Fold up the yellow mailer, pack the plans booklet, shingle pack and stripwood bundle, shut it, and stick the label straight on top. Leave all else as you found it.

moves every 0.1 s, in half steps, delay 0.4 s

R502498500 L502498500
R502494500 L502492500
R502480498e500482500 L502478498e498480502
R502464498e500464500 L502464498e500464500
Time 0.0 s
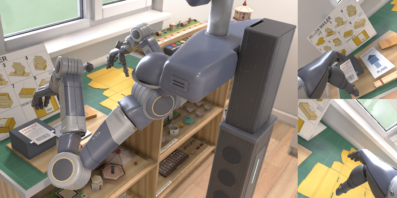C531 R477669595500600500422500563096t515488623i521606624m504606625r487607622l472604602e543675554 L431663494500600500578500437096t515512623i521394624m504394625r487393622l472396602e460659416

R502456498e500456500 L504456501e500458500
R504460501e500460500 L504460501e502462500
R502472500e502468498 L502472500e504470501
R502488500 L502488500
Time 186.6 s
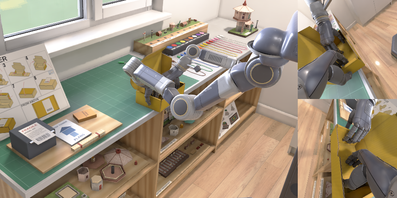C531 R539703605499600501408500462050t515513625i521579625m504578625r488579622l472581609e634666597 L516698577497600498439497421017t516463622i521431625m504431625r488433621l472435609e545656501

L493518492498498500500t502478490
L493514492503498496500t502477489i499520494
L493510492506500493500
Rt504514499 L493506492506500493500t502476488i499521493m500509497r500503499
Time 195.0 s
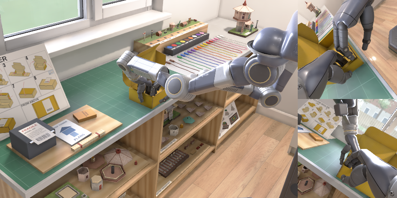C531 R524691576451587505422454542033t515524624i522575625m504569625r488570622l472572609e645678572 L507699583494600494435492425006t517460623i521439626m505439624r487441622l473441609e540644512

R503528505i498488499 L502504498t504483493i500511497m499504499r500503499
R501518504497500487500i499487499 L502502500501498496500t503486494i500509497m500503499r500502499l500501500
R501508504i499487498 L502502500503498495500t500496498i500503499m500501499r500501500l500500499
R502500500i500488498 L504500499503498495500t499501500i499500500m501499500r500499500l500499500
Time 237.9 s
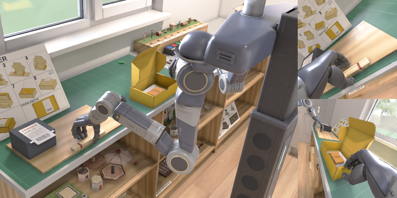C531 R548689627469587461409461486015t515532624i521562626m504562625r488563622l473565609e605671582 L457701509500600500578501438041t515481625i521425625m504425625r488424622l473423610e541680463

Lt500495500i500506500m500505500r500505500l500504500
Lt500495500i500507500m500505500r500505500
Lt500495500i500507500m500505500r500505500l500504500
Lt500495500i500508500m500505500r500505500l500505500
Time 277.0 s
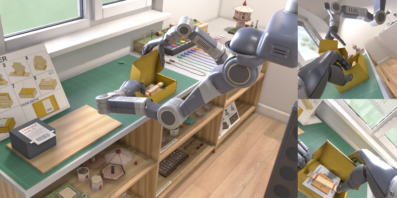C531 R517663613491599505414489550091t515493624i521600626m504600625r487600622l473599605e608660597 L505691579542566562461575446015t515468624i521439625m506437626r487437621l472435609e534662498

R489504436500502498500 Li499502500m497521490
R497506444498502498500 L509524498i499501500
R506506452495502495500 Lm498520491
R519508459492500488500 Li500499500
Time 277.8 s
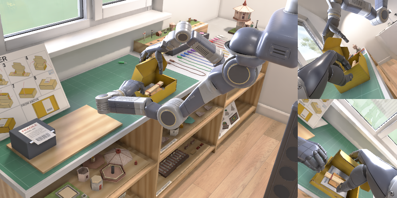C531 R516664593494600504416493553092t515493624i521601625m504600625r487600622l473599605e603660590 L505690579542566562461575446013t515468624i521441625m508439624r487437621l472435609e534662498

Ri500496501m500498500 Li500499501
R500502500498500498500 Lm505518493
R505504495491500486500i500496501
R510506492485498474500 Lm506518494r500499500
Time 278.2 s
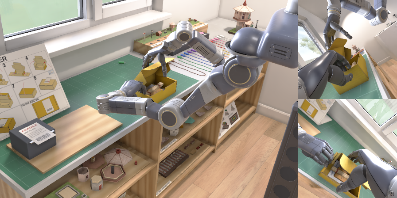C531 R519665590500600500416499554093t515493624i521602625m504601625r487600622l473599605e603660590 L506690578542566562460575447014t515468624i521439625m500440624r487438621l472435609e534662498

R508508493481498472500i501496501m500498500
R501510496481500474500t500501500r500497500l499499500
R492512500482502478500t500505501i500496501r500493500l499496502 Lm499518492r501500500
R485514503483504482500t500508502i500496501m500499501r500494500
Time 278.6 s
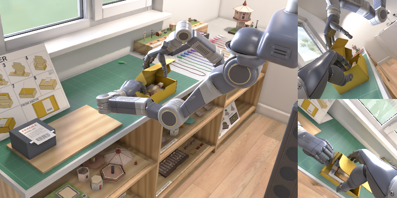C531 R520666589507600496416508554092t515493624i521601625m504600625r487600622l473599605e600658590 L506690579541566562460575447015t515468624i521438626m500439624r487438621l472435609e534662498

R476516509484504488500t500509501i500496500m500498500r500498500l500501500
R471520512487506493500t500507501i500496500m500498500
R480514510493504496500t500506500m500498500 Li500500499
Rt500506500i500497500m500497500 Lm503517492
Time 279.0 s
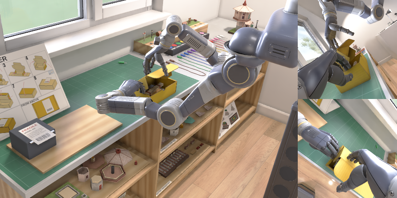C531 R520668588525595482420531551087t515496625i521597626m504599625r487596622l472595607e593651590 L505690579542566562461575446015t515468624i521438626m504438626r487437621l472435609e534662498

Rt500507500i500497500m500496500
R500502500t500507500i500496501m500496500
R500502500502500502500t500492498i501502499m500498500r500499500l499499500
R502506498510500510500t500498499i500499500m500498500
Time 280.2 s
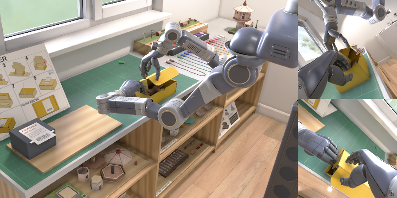C531 R516673589509599491417512555041t516523624i521576625m504583624r487589622l473591609e601659589 L505691579541566562461575446015t515468624i521438625m503438625r488437621l472435609e534662498

R492510509512498511500t499496501i500502501m500497501r500496500l500497500
R492508509510498510500t499504500i500498500m500501500r500492500l500491500
R494506509508496510500t499514499i500494499m500500499r500492500
R494504509507498508500m500501500 Lm502517493
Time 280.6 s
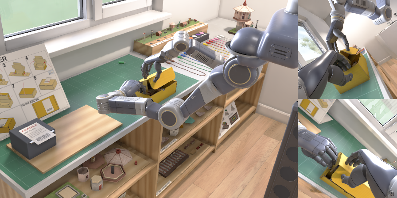C531 R515675590494600504416493553040t516521624i521573625m504579625r487581622l473584609e608665587 L505690579541566562461575446015t515468624i521438625m503438625r488437621l472435609e534662498

hold
hold
hold
hold
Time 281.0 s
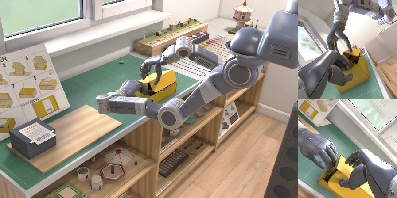C531 R514676590487599510415483550048t516512625i521572625m504578625r487573622l473575609e610667586 L505691579541566562461575446015t515468624i521438625m503438625r488437621l472435609e534662498

hold
R496506507502498500500
R496510509504496503500
R496512509505494503500
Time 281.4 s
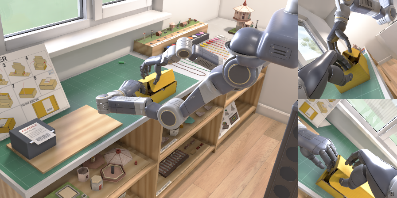C531 R513676590486598510415483550045t516514625i521571625m504578625r488572622l473574609e611667586 L505690579541566563461575446015t515468624i521438625m506438625r488437621l472435609e534662498

R496510509505494503500
hold
hold
hold
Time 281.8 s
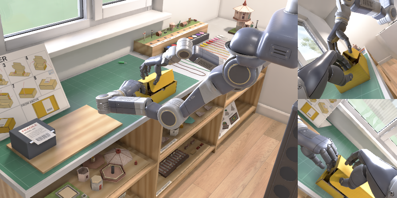C531 R513677591485598512414481547045t516514625i521571625m504578625r488572622l473574609e612668586 L505691579541566563461575446015t515468624i521438625m506438625r488437621l472435609e534662498

hold
hold
Lm499517492
hold
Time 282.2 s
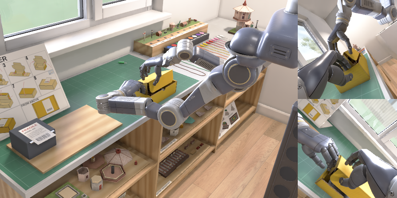C531 R513677591484598512413480546045t517515625i521571625m504578625r488572622l473574609e612668586 L505691579541566563461575446015t515468624i521438625m506438625r488437621l472435609e534662498

hold
hold
hold
Li500500501
hold
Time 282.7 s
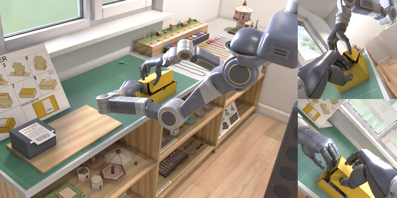C531 R513677591484598512413480546044t517515625i521571625m504578625r488572622l473574609e612668586 L505691579541566562461575446015t515468624i521438625m503438625r488437621l472435609e534662498

hold
Li501501500m502518493
hold
hold
hold
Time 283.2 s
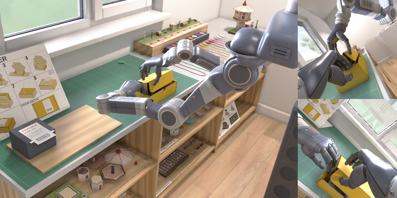C531 R513677591484598512413480546044t517515625i521571625m504578625r488572622l473574609e612668586 L505691579541566562461575446015t515468624i521438626m503438625r488437621l472435609e534662498

hold
Li499501499
hold
hold
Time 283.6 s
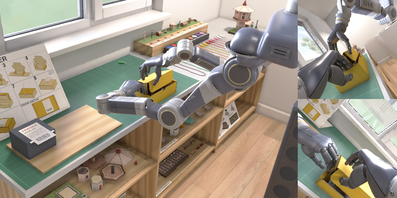C531 R513677591484598512413480546044t517515625i521571625m504578625r488572622l473574609e612668586 L505691579541566562461575446015t515468624i521438625m504438625r488437621l472435609e534662498

hold
Li500501500
hold
hold
Lm500518492
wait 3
Lm503518492
hold
hold
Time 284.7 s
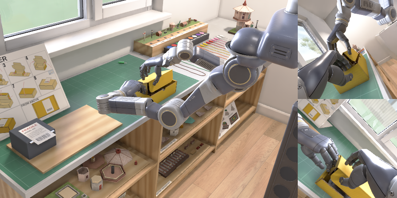C531 R513677591484598512413480546043t517516625i521571625m504578625r488572622l473574609e612668586 L506691579541566562461575446015t515468624i521438625m502438625r488437621l472435609e534662498

hold
Rt499512498i500499500
Rt499513498m500499500
Rt499514498i500498500
Rt499514498i500498500m500499500
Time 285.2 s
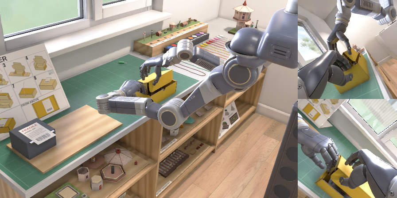C531 R513677591484598512413480546043t517516625i521571625m504578625r488572622l473574609e612668586 L505691579541566562461575446015t515468624i521438625m504438625r488437621l472435609e534662498

Rt499515498i500498500m500499500
Rt499516497m500499499
Rt500516497i500498499m500498499
Rt500517497
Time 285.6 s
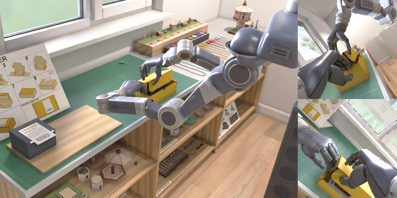C531 R513677591484598512413480546040t517518624i521569625m504578625r488572622l473574609e612668586 L505691579541566562461575446015t515468624i521438625m504438625r488437621l472435609e534662498

Rt500517496i500498499
Rt500518496i500498500m500499500
Rt500519496i500498500 L506524499
Rt500519496i500498500m500499500
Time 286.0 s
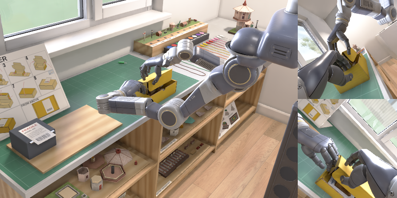C531 R513677591484598512413480546035t517521624i521567624m504576624r488572622l473574609e613668586 L505691579541566562461575446015t515468624i521438625m504438625r488437621l472435609e534662498

R494508509t501520495i500497499m500499500 Lm501519492
R501516504t502520495i500492498m500496500r500497500l500497500
R506526499504502503500
R509530498507502506500t502516496i500492499m500498500
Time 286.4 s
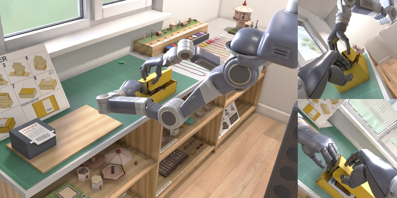C531 R513677591484598512413480546032t516524623i521566624m504575624r488572622l473574609e613668586 L505691579541566562461575446015t515468624i521438625m504438625r488437621l472435609e534662498

R509528498507502506500t501512497i500497500m500501500
R504522499t500506499i500500501m500503501
Rt500505499
R497510505500500498500m500502500
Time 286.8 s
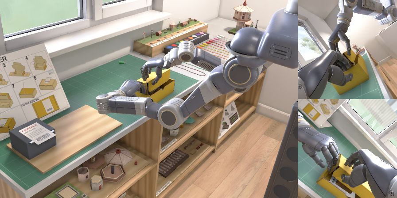C531 R514679590481597514414477546029t515526624i521567624m504571624r488569622l473571609e616671584 L505691579541566562461575446015t515468624i521438625m503438625r488437621l472435609e534662498

Rm500501500
R497506505
Ri500501500
hold
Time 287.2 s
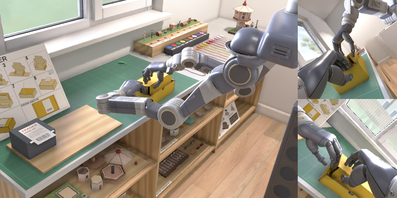C531 R516681589479596517415473546033t516522624i521568625m504574625r488569622l473571609e619672583 L505691579541566562461575446015t515468624i521438625m503438625r488437621l472435609e534662498

R497504505499500496500
R497504504494500491500
R499506504488500487500t500506499
R501508504487500485500t500502500
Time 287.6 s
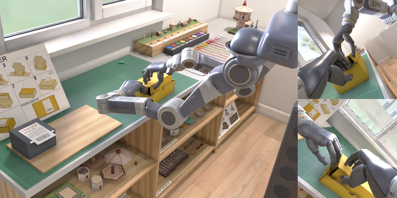C531 R516682589479596517415473546035t516522624i521568625m504575625r488569622l473571609e619672583 L505691579541566562461575446015t515468624i521438625m503438625r488437621l472435609e534662498

R502508502487500483500t500498500i500501500m500501500r500501500l500501500 Lm502519492
R502506500485500483500t500497500i500502500m500503500r500503500l500503500
R504506501487500483500t500496500i500504500m500504500r500504500l500504500 L508518500
R502504500492500490500t500496500i500504500r500504500l500504500 L511500498m501519492e504508489
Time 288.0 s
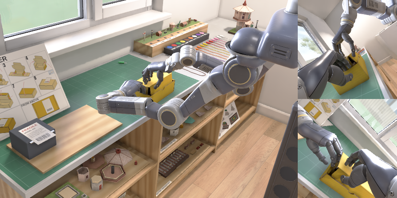C531 R516682589485598511414481547035t516522624i521569625m504575625r488569622l473571609e616670584 L505691579541566562461575446015t515468624i521438625m503438625r488437621l472435609e534662498

R502502500497500495500i500504500m500499500 L509482496492498500500
R502500498498500498500 L501472486489488502500
R502500498498500498500t500499500i500503501r500501500l500501500 L494464480487476501500i500499500m500493503
Ri500503501 L490468478487472503500m500486506
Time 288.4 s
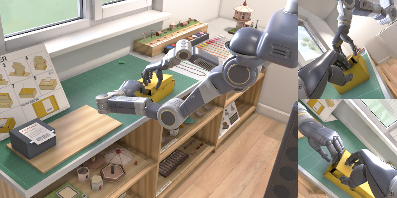C531 R517683589496600502412496548040t516519624i521571624m504578625r488572622l473574609e611668586 L505690579541567562461574446014t515468624i521439625m505439625r488437621l472435609e534663497

L490472480487470505500m499484506
R502502500498500498500 L490474480485470503500
Ri500501500 L490474480485470503500m499495502
R502504500498500498500 L488474479487470503500
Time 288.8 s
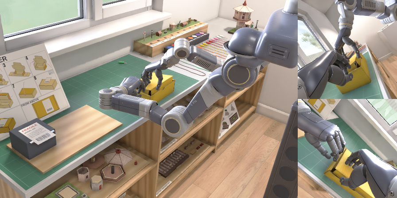C531 R517683589498600500412498548043t516517624i521574625m504576625r487574622l473576609e611667586 L504685576533572561468569435008t515468624i521438625m506451620r488437621l472435609e542669491

Rt500499500m500501500 L490474480487472505500
R502502500498500498500 L490474480485472505500
L490474481485470503500
L490474481487470503500
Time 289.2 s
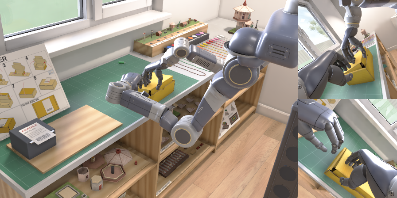C531 R517683589499600499412499547044t516517624i521575625m504576625r487574622l473576609e610667587 L501679571517580558483560422015t515468624i521438625m504438625r488437621l472435609e549674486

R502502500498500498500 L490478481487474503500
L494486491493484503500
L500496498
Ri499500500
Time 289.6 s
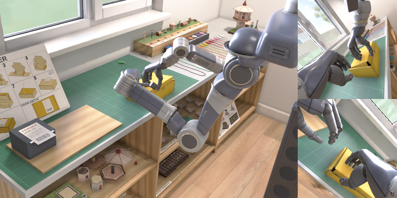C531 R517683589500600498412501547045t515516624i521575625m504577625r487574622l473576609e610666587 L497673567502586551500551414015t515468624i521438625m504438625r488437621l472435609e554676484

hold
hold
hold
Ri501500500
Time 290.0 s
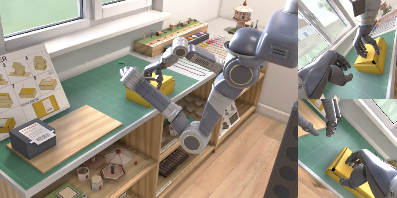C531 R517684589501600498412502547045t515516624i520575625m504577625r487574622l473576609e610666587 L496671565496588547508547412015t515468624i521438625m504438625r488437621l472435609e554676484

Ri501499500 L504500501
hold
R502500498
L502498498
hold
R502504498496500497500t500498500i500503500m500501500r500505500l500505500
R502508498492502490500i500504500m500502500
R502510498489502485500t500499500i500505501
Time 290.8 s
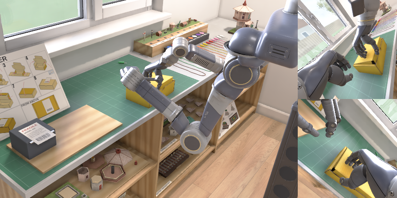C531 R517684589501600498412502547045t515516624i521575625m504577625r487574622l473576609e610666587 L496671565496588547508547412015t515468624i521438625m504438625r488437621l472435609e555676484

R502512500490500488500
R502512500493500492500i500501500m500501501
R502510500497500495500
R502510500i500501500
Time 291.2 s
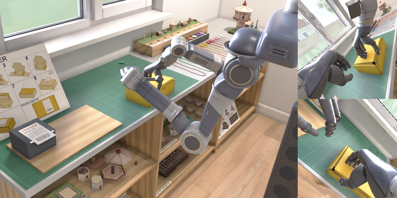C531 R517685588508599493413510548049t515514624i521578625m504579625r487579622l473581609e607665587 L496671565496588547508547412015t515468624i521438625m504438625r488437621l472435609e555676484

R502512498
R504512499m500501501
R504512499i500501500
hold
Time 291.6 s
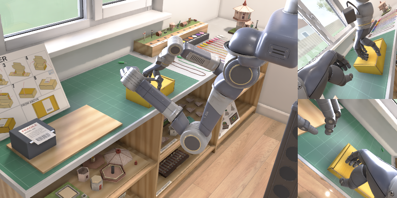C531 R517687588511599490413515547049t515514624i521579625m504578625r487579622l473581609e606664588 L496671565496588547508547412015t515468624i521438625m504438625r488437621l472435609e555676484

Rm500502501
hold
Ri500502501m501503501 Lt500504501i500495502m500503498r500501500
Lt500516503i499481503m500513487r500510494l501504498
Ri500503501m501504501 Lt500531502i496467501m501520468r502522476l505518489
